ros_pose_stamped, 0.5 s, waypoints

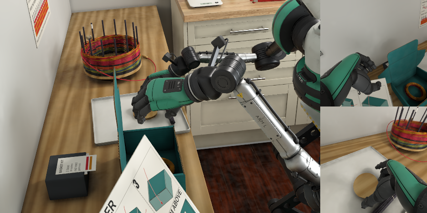R 564 -332 54, 42 36 -84, 64 -76 -1, 72, tips 15 -12 123, 15 106 124, 7 44 74, -10 41 66, -22 39 60. L 567 249 351, 20 -44 -88, -94 16 -30, 39, tips 15 -20 124, 21 -73 125, 4 -73 125, -12 -74 122, -27 -76 109. Base. Camera 607 1091 856, -5 -86 -51, -99 9 -6
right_pose: {position: {x: 0.5637, y: -0.3323, z: 0.0536}, orientation: {x: -0.901, y: -0.328, z: -0.267, w: 0.101}}
right_gripper: {position: 0.0722}
right_thumb: {thumb_x: 0.0149, thumb_y: -0.0124, thumb_z: 0.1228}
right_index: {index_x: 0.0149, index_y: 0.1058, index_z: 0.1236}
right_middle: {middle_x: 0.0066, middle_y: 0.0439, middle_z: 0.0742}
right_ring: {ring_x: -0.0096, ring_y: 0.0406, ring_z: 0.0664}
right_little: {little_x: -0.0216, little_y: 0.0386, little_z: 0.0598}
left_pose: {position: {x: 0.5674, y: 0.2492, z: 0.3511}, orientation: {x: 0.603, y: -0.758, z: 0.242, w: 0.059}}
left_gripper: {position: 0.0386}
left_thumb: {thumb_x: 0.0153, thumb_y: -0.0198, thumb_z: 0.1240}
left_index: {index_x: 0.0210, index_y: -0.0734, index_z: 0.1254}
left_middle: {middle_x: 0.0041, middle_y: -0.0735, middle_z: 0.1250}
left_ring: {ring_x: -0.0124, ring_y: -0.0742, ring_z: 0.1217}
left_little: {little_x: -0.0274, little_y: -0.0764, little_z: 0.1095}
base: {forward: 0.0000, left: 0.0000, turn_left: 0.000}

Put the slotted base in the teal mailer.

right_pose: {position: {x: 0.5811, y: -0.3171, z: 0.0164}, orientation: {x: -0.901, y: -0.328, z: -0.267, w: 0.101}}
right_gripper: {position: 0.0723}
right_thumb: {thumb_x: 0.0149, thumb_y: -0.0125, thumb_z: 0.1229}
right_index: {index_x: 0.0150, index_y: 0.1059, index_z: 0.1235}
right_middle: {middle_x: 0.0066, middle_y: 0.0439, middle_z: 0.0743}
right_ring: {ring_x: -0.0096, ring_y: 0.0404, ring_z: 0.0658}
right_little: {little_x: -0.0215, little_y: 0.0386, little_z: 0.0598}
left_pose: {position: {x: 0.5677, y: 0.2493, z: 0.3508}, orientation: {x: 0.603, y: -0.758, z: 0.242, w: 0.059}}
left_gripper: {position: 0.0387}
left_thumb: {thumb_x: 0.0151, thumb_y: -0.0188, thumb_z: 0.1242}
left_index: {index_x: 0.0210, index_y: -0.0729, index_z: 0.1256}
left_middle: {middle_x: 0.0041, middle_y: -0.0733, middle_z: 0.1250}
left_ring: {ring_x: -0.0125, ring_y: -0.0741, ring_z: 0.1216}
left_little: {little_x: -0.0282, little_y: -0.0763, little_z: 0.1095}
base: {forward: -0.0001, left: 0.0000, turn_left: 0.000}
